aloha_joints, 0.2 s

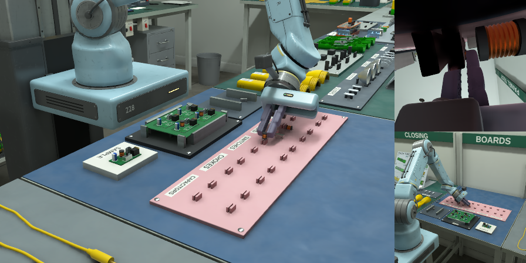R joints -22 53 -20 109 -76 55 -46, 554 -89 25, 6 -83 -56, 100 7 -1, 7. Torso joints 489. Base. Camera 839 -766 319, -50 78 -38, 84 54 0
[-0.391, 0.918, -0.341, 1.898, -1.330, 0.962, -0.797, 0.10, 0.489, 0.000, 0.000, 0.000]

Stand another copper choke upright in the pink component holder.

[-0.392, 0.919, -0.342, 1.900, -1.334, 0.956, -0.791, 0.00, 0.489, 0.000, 0.000, 0.000]
